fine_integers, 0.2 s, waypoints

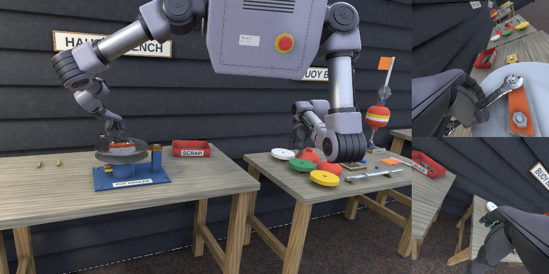R 330 -290 182, 0 0 -100, 100 0 0, 96, tips 15 -12 123, 26 105 124, 5 106 125, -16 106 122, -40 102 103. L 373 505 159, -1 -10 -99, -81 58 -5, 25, tips 15 -26 125, 22 -67 125, 5 -67 125, -11 -40 66, -27 -38 60. Base. Camera -828 153 580, 95 -4 -31, -1 -100 8
33013,-28987,18239,-22208,-22213,5,9600,1504,-1207,12306,2592,10543,12444,500,10633,12532,-1610,10619,12174,-3972,10202,10318,37342,50494,15919,14062,-27387,1330,2538,1522,-2623,12453,2223,-6671,12529,500,-6651,12507,-1134,-4037,6560,-2707,-3772,5952,0,0,0

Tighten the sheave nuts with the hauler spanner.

33016,-28988,18243,-22209,-22214,6,9600,1499,-1202,12307,2592,10539,12445,500,10631,12533,-1610,10615,12175,-3972,10200,10320,37339,50508,15930,14091,-27374,1329,2288,1522,-2823,12453,2223,-6471,12529,500,-6616,12508,-1156,-4045,6484,-2708,-3771,5961,10,-9,-3
